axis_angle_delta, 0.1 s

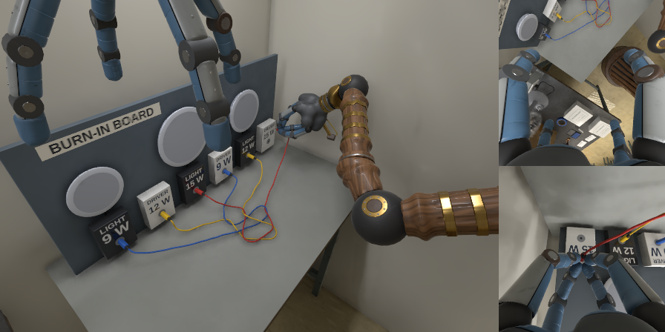R 898 -302 131, 71 19 -67, 27 81 52, 8, tips 0 -16 178, 15 5 178, 0 11 175, -10 -2 175. L 619 279 501, 0 0 -100, 0 -100 0, 195, tips 0 110 179, 110 0 179, 0 -110 179, -110 0 179. Camera 347 397 616, 57 -55 -60, -68 -73 2

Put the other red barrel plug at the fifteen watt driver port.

right position: 0.8 0.1 0.2; rotation: -0.16 -0.90 -0.40 0.1; gripper: 0.0; thumb: 0.0 0.4 -0.3; index: -0.9 -0.5 -0.4; middle: 0.0 -0.2 -0.2; ring: 0.2 0.1 -0.2
left position: 0.0 0.0 0.0; rotation: 0.38 -0.84 0.39 0.1
